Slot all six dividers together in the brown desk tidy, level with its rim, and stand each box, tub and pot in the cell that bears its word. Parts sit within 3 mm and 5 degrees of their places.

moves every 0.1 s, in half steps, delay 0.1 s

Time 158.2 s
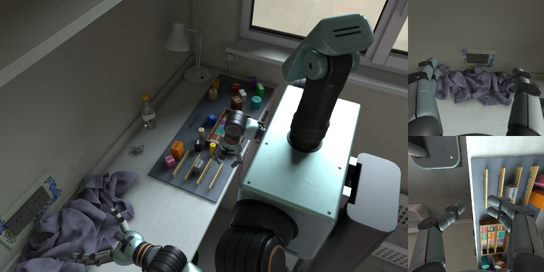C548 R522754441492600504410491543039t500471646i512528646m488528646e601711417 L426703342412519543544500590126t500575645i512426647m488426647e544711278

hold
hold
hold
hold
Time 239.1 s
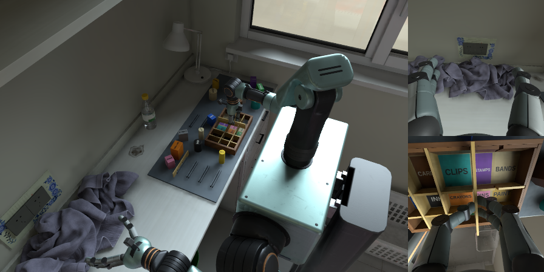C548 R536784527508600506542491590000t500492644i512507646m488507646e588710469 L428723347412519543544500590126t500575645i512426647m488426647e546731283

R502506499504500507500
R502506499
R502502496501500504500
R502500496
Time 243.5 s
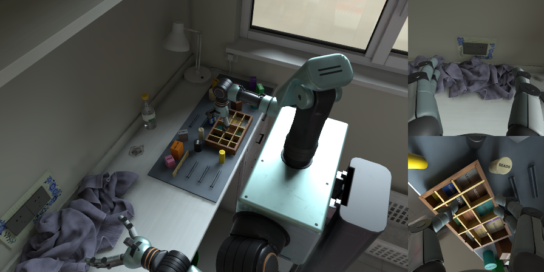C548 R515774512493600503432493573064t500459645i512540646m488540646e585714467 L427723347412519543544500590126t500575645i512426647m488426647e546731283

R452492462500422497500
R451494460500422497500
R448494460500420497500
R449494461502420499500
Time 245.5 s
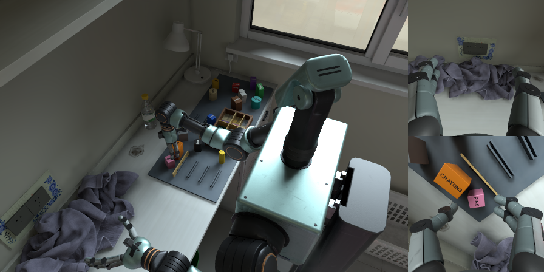C548 R461774473500600500543500410064t500459645i512540646m488540646e532721436 L427723347412519543544500590126t500575645i512426647m488426647e546731283

R502530499
R503510500
hold
hold
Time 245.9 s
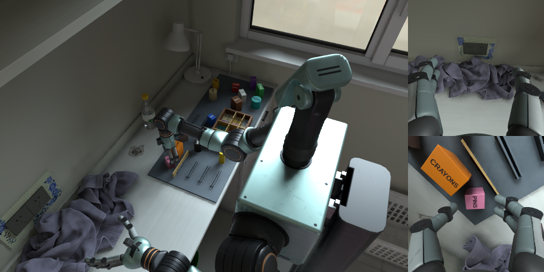C548 R459780472500600500549501413064t500459645i512540646m488540646e531721435 L427723347412519543544500590126t500575645i512426647m488426647e546731283

R499514498500502500500t500504500i500496500m500496500
R497530500t500505500i500495500m500495500
R497536500500502500500i500495500
R500530500t500505500i500495500m500495500
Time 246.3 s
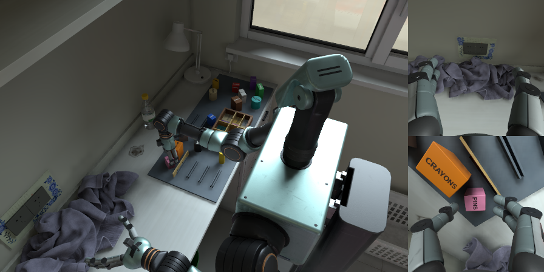C548 R459784472500600500548500412059t500462645i512537647m488537646e530720435 L427723347412519543544500590126t500575645i512426647m488426647e546731283

R502516499t500505500i500495500m500495500
Ri500495500m500495500
Rt500504500i500495500m500495500
R502498499t500504500i500495500m500495500
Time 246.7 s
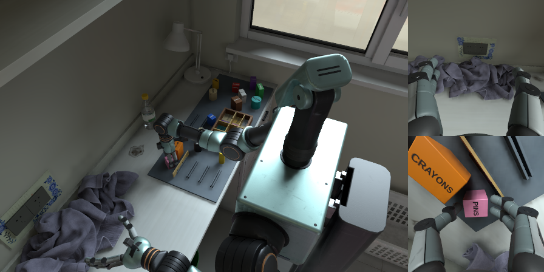C548 R459788472500600500547500412048t500467645i512532647m488532646e529720435 L427723347412519543544500590126t500575645i512426647m488426647e546731283

Rt500504500i500495500m500495500
R502494499t500504500i500495500m500495500
R502478499t500504500i500495500m500496500
R502456499t500499500i500495500m500495500
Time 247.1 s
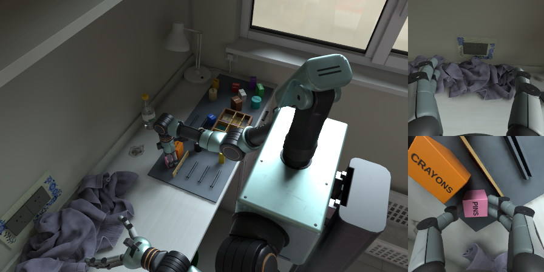C548 R459788472500600500547500412039t500471645i512527647m488527646e529720435 L427723347412519543544500590126t500575645i512426647m488426647e546731283

R503432500t500503499i500498499m500498499
R500420497t500507498i500496498m500496499
R485432489t500513497i500494498m500494498
R465458477499500498500i500493498
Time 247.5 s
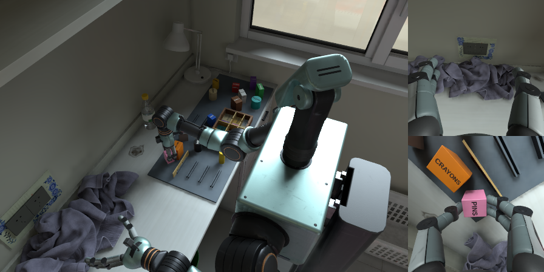C548 R459775472499600500547501412037t500471645i512525646m488525646e530720435 L427723347412519543544500590126t500575645i512426647m488426647e546731283

R445500465i500492498m500493498
R437540459m500492498
R446558464
R468554477500500500500
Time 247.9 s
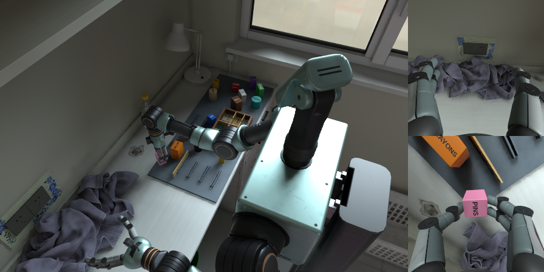C548 R448775465500600500547500412035t500473645i512525646m488525646e521714433 L427723347412519543544500590126t500575645i512426647m488426647e546731283

R489532491
hold
R503500500
hold
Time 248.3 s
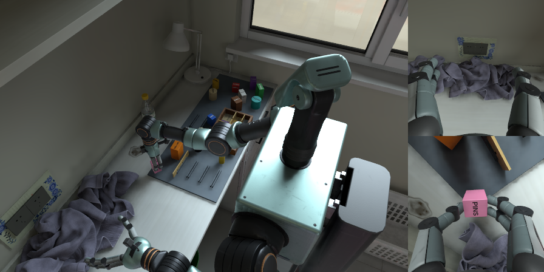C548 R444782462501600500547499412035t500473645i512525646m488525646e516709432 L427723347412519543544500590126t500575645i512426647m488426647e546730283

hold
hold
hold
R501496502
hold
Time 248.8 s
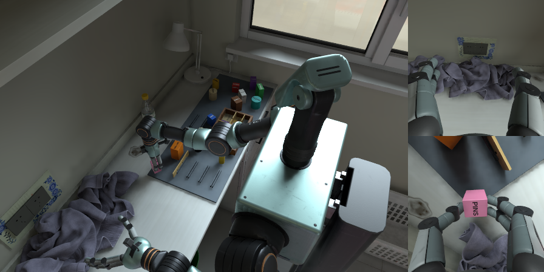C548 R444783462500600500547499412035t500473645i512525646m488525646e516709432 L427723347412519543544500590126t500575645i512426647m488426647e546731283

R501498502
hold
hold
hold
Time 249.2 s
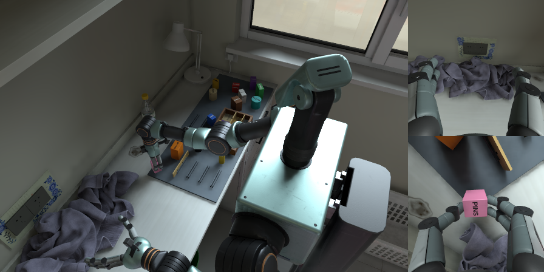C548 R443783463501600500547499412035t500473645i512525646m488525646e515709433 L427723347412519543544500590126t500575645i512426647m488426647e546731283

R502512499500500503500
R503526497
R504526499498498501500
R502516499
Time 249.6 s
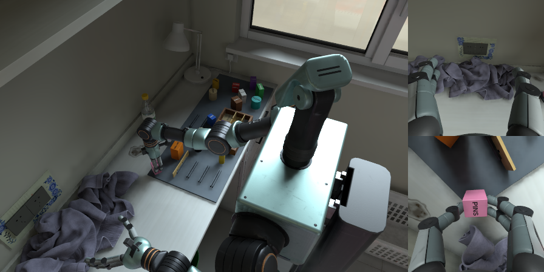C548 R444787463500600499547500412035t500473645i512525646m488525646e515709433 L427723347412519543544500590126t500575645i512426647m488426647e546731283

R502508499
R503502497
hold
hold
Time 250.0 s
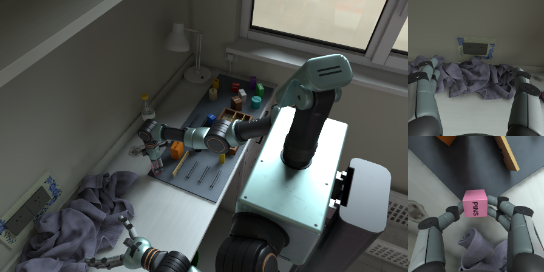C548 R443788463499600499548500412035t500473645i512525646m488525646e515707434 L428723347412519543544500590126t500575645i512426647m488426647e546730283

Rt500508498i500494499m500494499
R502498499t500503500i500498500m500498500
Rt500499500i500501500m500501500
R503496497t500498500i500502500m500502500
Rt500497500i500503500m500503500
R503492500t500497500i500503500m500503500
R503470500
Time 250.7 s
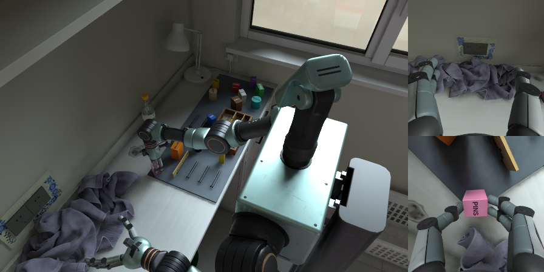C548 R443788463499600499548499412040t500471645i512527647m488527647e515708434 L427723347412519543544500590126t500575645i512426647m488426647e546731283

R506448500500504500500t500499500i500502500m500502500
R511450501500522500500i500502500
R517462501500544500500
R524476504497562500500t500499500m500501500
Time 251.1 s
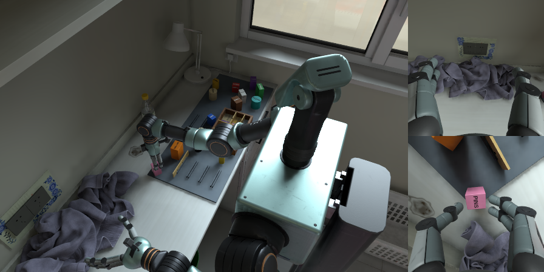C548 R444780463499600499542500409044t500469645i512530647m488530647e518711432 L427723347412519543544500590126t500575645i512426647m488426647e546730283

R528482505497574500500
R530488508496578498500
R529488507497576500500
R531490506497576500500
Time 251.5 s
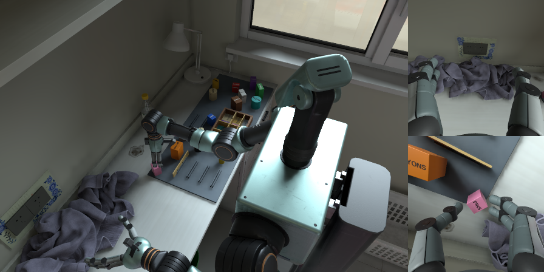C548 R449776464498600498494498400046t500468645i512531647m488531647e523716432 L427723347412519543544500590126t500575645i512426647m488426647e546731283

R532490504497576500500
R532488507497578500500
R531488506497578503500
R529490504497576503500
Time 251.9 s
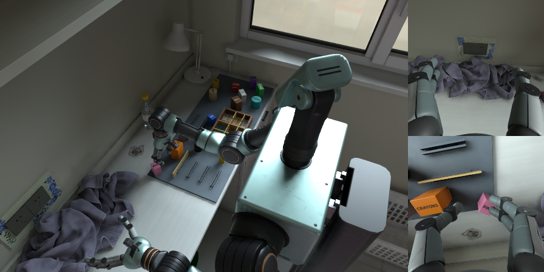C548 R456774465497600497441496419046t500468645i512531647m488531647e529721432 L427723347412519543544500590126t500575645i512426647m488426647e546731283

R531492506498578501500
R532494507498580501500
R531496506498578501500
R531496506497576503500
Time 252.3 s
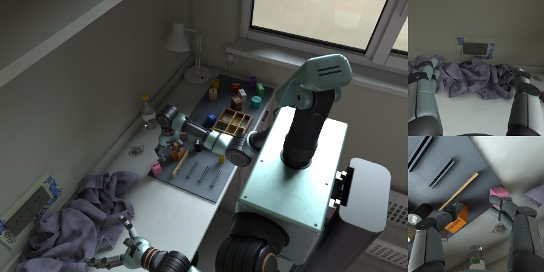C548 R462773467494600499407494463046t500468645i512531647m488531647e536725432 L427723347412519543544500590126t500575645i512426647m488426647e546731283

R531498506500576503500
R531504506500576503500
R527512504500572503500
R520528502500552503500
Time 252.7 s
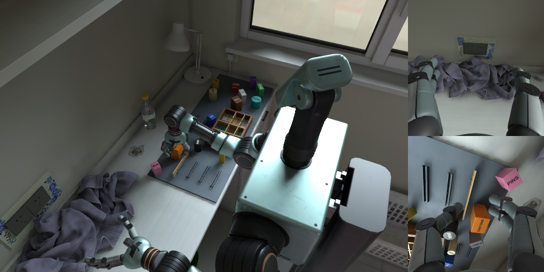C548 R468773468492600502402492518046t500468645i512531647m488531647e542729432 L427723347412519543544500590126t500575645i512426647m488426647e546731283

R514542501500530500500
R508550501500512500500
R503546500500504500500
R502530499
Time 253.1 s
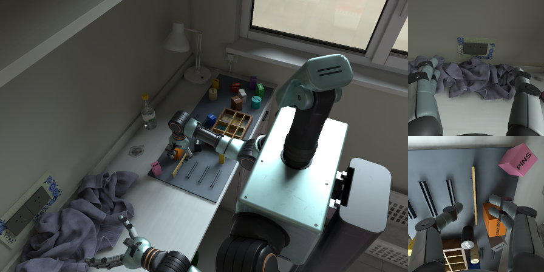C548 R471781469492600504410491543046t500468645i512531647m488531647e546730430 L427723347412519543544500590126t500575645i512426647m488426647e546731283

hold
hold
hold
R502498499
R502502499t500504500i500496500m500496500
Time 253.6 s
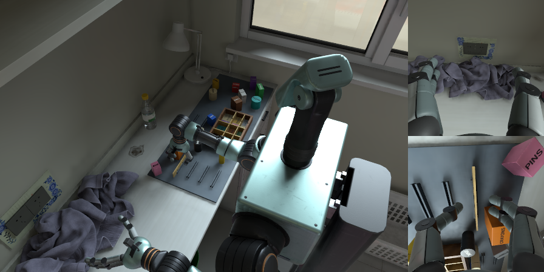C548 R471785469492600504410491543046t500468645i512531647m488531647e546730430 L427723347412519543544500590126t500575645i512426647m488426647e546731283

R499516498i500495500m500495500
R499530498t500505500i500495500m500495500
R499534498t500505500i500495500m500495500
R500530500t500504500i500495500m500495500
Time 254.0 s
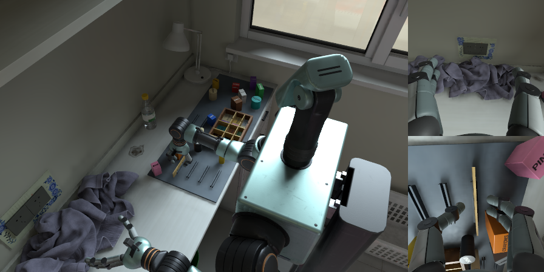C548 R470789468492600504410491543037t500472645i512526647m488526647e546730430 L427723347412519543544500590126t500575645i512426647m488426647e546731283

R502518499t500504500i500495500m500495500
Rt500504500i500495500m500495500
Rt500504500i500495500m500495500
Rt500504500i500495500m500495500
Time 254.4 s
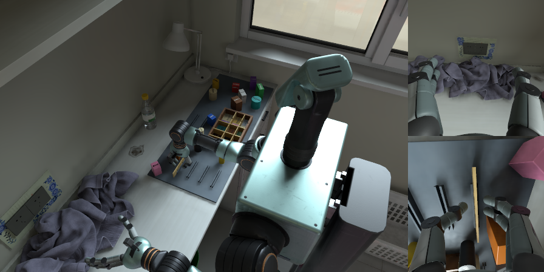C548 R470793468492600504410491543026t500477645i512520647m488520647e546730430 L427723347412519543544500590126t500575645i512426647m488426647e546731283

Rt500504500i500495500m500495500
Rt500504500i500495500m500495500
Rt500504500i500495500m500495500
Rt500504500i500495500m500495500
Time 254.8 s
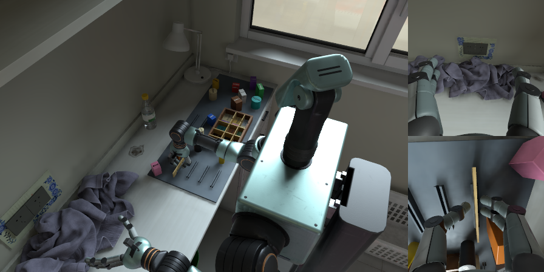C548 R470793468492600504410491543016t500482645i512515647m488515647e546730430 L427723347412519543544500590126t500575645i512426647m488426647e546731283

Rt500504500i500495500m500495500
Rt500504500i500495500m500495500
Rt500504500i500495500m500495500
Rt500504500i500495500m500495500
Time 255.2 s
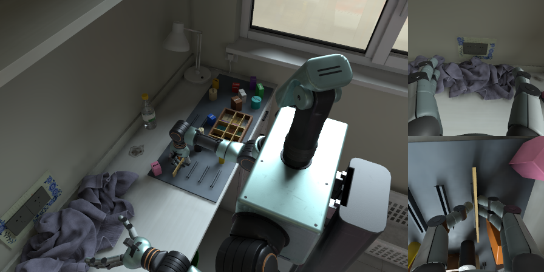C548 R470793468492600504410491543006t500487645i512509647m488509647e546730430 L427723347412519543544500590126t500575645i512426647m488426647e546731283

Rt500504500i500495500m500495500
R502496499t500501500i500499499m500499499
R502484499t500512494i500490495m500490495
R502466499t500523487i500481490m500481490
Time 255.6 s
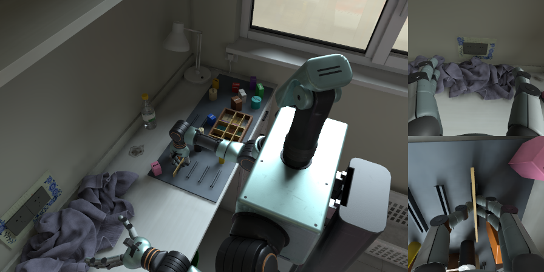C548 R470792468492600504410491543002t500488646i512507647m488507647e546730430 L427723347412519543544500590126t500575645i512426647m488426647e546731283

R503440500t500530480i500475486m500475486
R503420500m500476486
R507414505500496500500m500476486
R514418514500490500500t500528482
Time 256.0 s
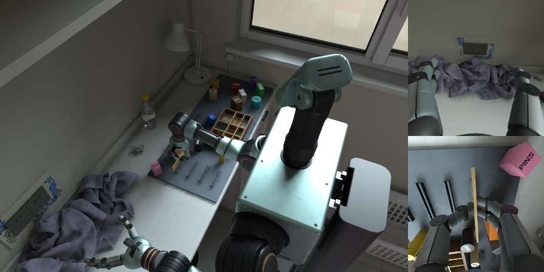C548 R470779468491600504410491543000t500491644i512505646m488505646e546730430 L427723347412519543544500590126t500575645i512426647m488426647e546731283

R539446538500474500500i500476486
R564474561500460500500
R579494575500454500500
R581496578500450500500
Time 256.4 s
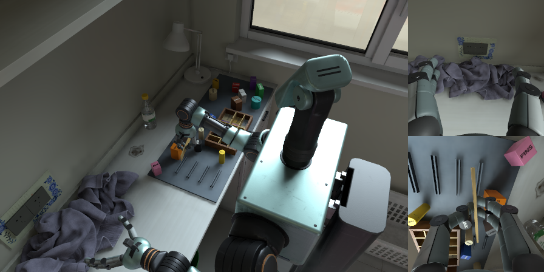C548 R480770478491600502403491523000t500491644i512505646m488505646e552730439 L427723347412519544544500590126t500575645i512426647m488426647e546731283

R580498577500450500500
R579498575500450500500
R581498575500450500500
R580498574500452500500
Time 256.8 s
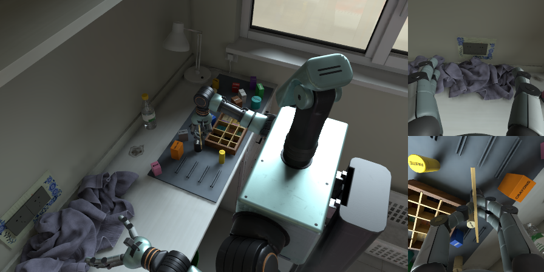C548 R496770494490600499401490486000t500491644i512505646m488505646e569724455 L427723347412519544544500590126t500575645i512426647m488426647e546731283

R579500575500452500500
R579500575500450500500
R577500574500450500500
R577500574500450500500
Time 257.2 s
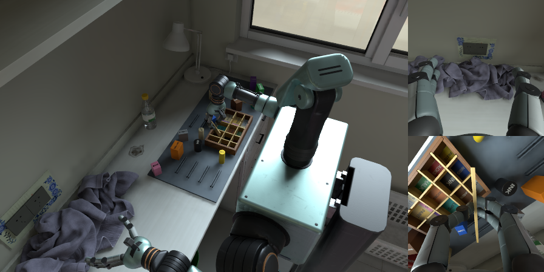C548 R513770510492600495413490452000t500491644i512505646m488505646e583714467 L428723347412519544544500590126t500575645i512426647m488426647e546731283

R577500574500452500500
R579500572502452499500
R579500572502450499500
R575502571502450499500
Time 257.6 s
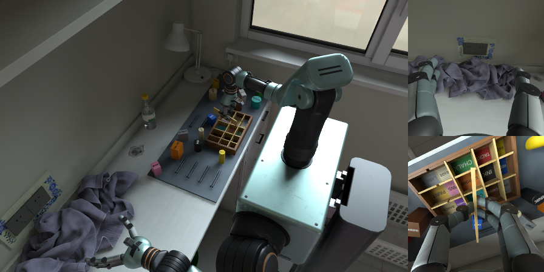C548 R529771526494600492434490425000t500491644i512505646m488505646e589704474 L428723347412519544544500590126t500575645i512426647m488426647e546731283

R563516560501460502500
R547530544501472502500
R526542522502484499500
R508542506
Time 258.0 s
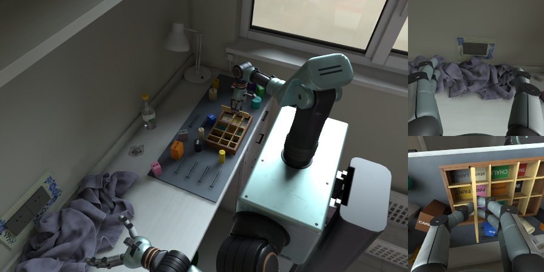C548 R542776538496599491456490411000t500491644i512505646m488505646e586701477 L428723347412519543544500590126t500575645i512426647m488426647e546731283

R500526497
R500506497
hold
hold
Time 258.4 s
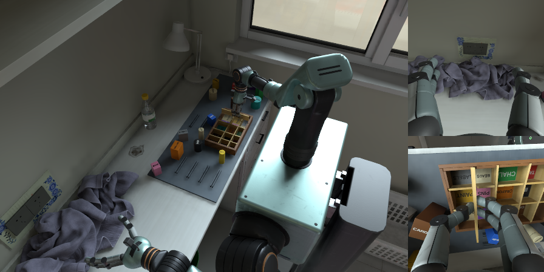C548 R542781538496600491457491410000t500491644i512505646m488505646e582703476 L427723347412519543544500590126t500575645i512426647m488426647e546731283

hold
R500498497
hold
hold
hold
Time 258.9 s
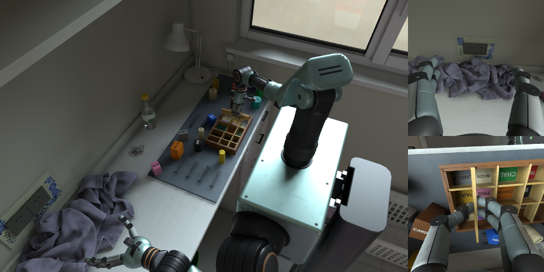C548 R542781538497600492457491410000t500491644i512505646m488505646e582703476 L427723347412519543544500590126t500575645i512426647m488426647e546731283

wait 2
R502496496
hold
R502496496
hold
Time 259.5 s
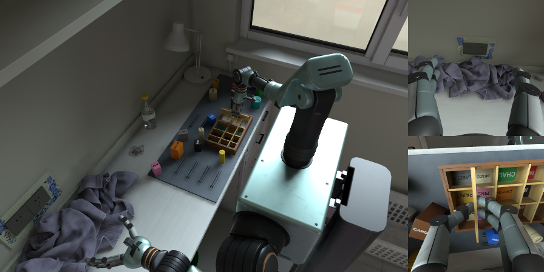C548 R542781538497600492457491410000t500491644i512505646m488505646e583703476 L428723347412519543544500590126t500575645i512426647m488426647e546731283

hold
R499500496498498501500
R499502493
R498504491
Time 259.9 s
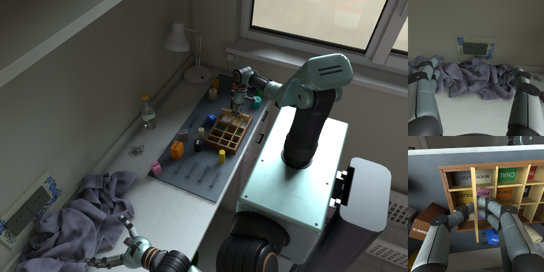C548 R542781538496600491457490410000t500491644i512505646m488505646e583703476 L428723347412519543544500590126t500575645i512426647m488426647e546731283

R499504493498500501500
hold
hold
hold
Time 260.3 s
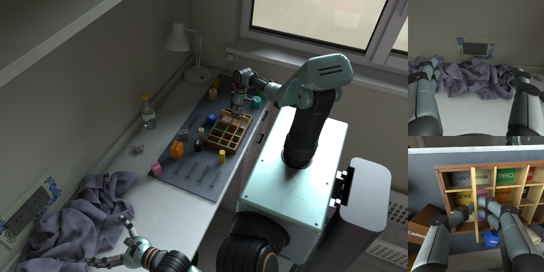C548 R542782537496599490458489410000t500491644i512505646m488505646e582704476 L428723347412519543544500590126t500575645i512426647m488426647e546731283

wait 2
R500500497
R500502497
R500506497
R500508497
R500510500499500496500
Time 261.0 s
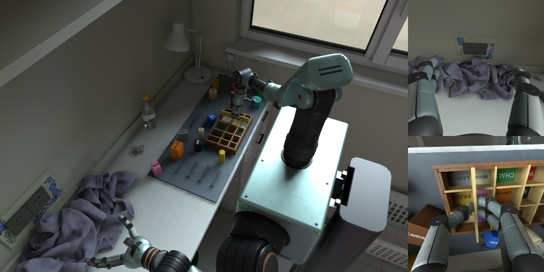C548 R541783537496599490458489410000t500491644i512505646m488505646e582704475 L428723347412519543544500590126t500575645i512426647m488426647e546731283

R497510500496500493500
R497508497
hold
hold
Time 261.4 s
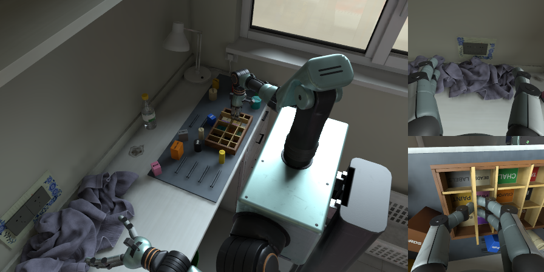C548 R541785537499599488457489410000t500491644i512505646m488505646e576705476 L427723347412519543544500590126t500575645i512426647m488426647e546731283

hold
R500510497
R500520497t500527483i500475485m500475485
R499524498
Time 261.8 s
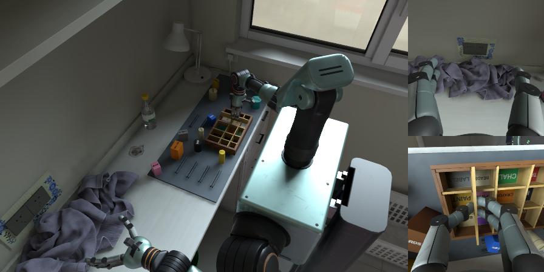C548 R541786537499599488457489410000t500491644i512505646m488505646e576705475 L428723347412519543544500590126t500575645i512426647m488426647e546731283

R499524498
R499524498
R500520497
R500516497
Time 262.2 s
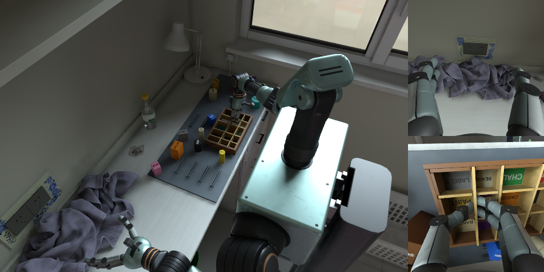C548 R541790537499599488457489410000t500491644i512505646m488505646e572705475 L428723347412519543544500590126t500575645i512426647m488426647e546731283

R500514497
R500514497
R500512497
R500508497
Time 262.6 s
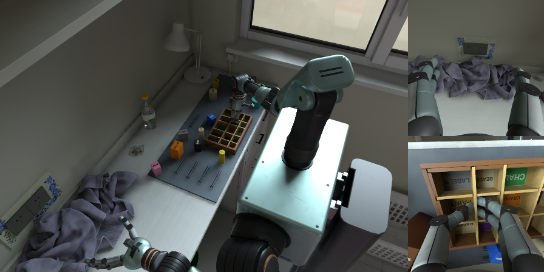C548 R541792537499599489457489410000t500491644i512505646m488505646e570705475 L428723347412519544544500590126t500575645i512426647m488426647e546731283

R500504497
hold
R500504497
hold
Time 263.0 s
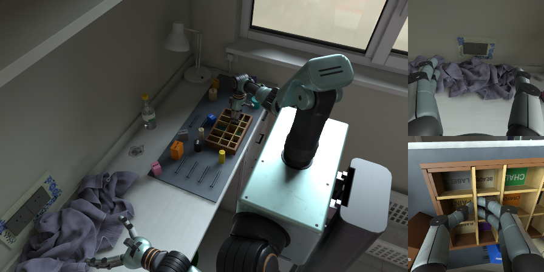C548 R541791537499599488457489410000t500491644i512505646m488505646e571705475 L428723347412519543544500590126t500575645i512426647m488426647e546731283

hold
R500502497t500514493i500487493m500487493
Rt500499500i500499500m500499500
R500500497t500499500i500501500m500501500
Rt500498500i500503500m500502500
R502498499t500497500i500504500m500504500
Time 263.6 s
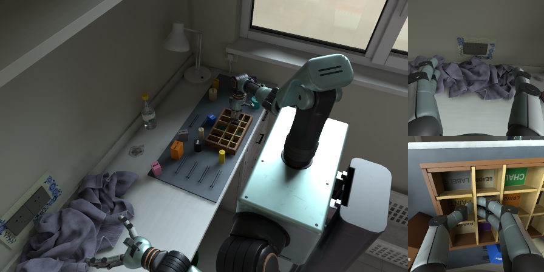C548 R541791537499599488457489410001t500489644i512507647m488506646e571705475 L428723347412519543544500590126t500575645i512426647m488426647e546731283

R502494499t500492500i500511500m500511500
R502478499t500482501i500518500m500519500
R499462496t500476501i500524500m500525500
R488446486502502499500i500521500m500521500
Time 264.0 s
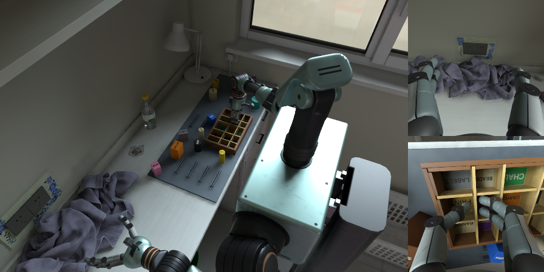C548 R541790537499599488457489410019t500480645i512516646m488516646e572705475 L427723347412519543544500590126t500575645i512426647m488426647e546731283

R471438475502506499500t500490500
R447448456503510500500
R425464438501514502500t500499500
R415474430501516502500
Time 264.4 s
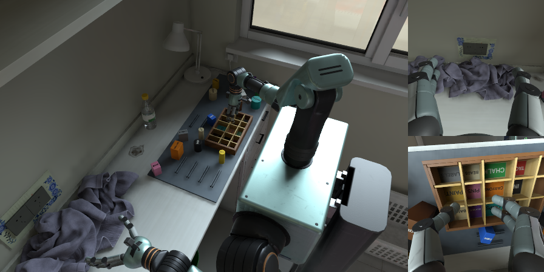C548 R535779532499599490454491412056t500463645i512536647m488536646e581706474 L428723347412519543544500590126t500575645i512426647m488426647e546731283

R413476430502518499500
R413478430502518499500
R410482427503516500500
R413488430503516500500
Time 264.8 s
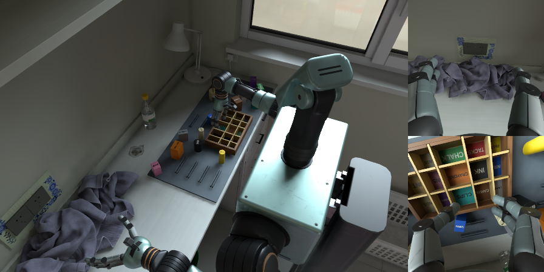C548 R516775518498600492443492418057t500462645i512537646m488537646e576712469 L427723347412519543544500590126t500575645i512426647m488426647e546731283

R411490428503518500500
R411492428502518499500
R413492430502516499500
R408494428504516499500
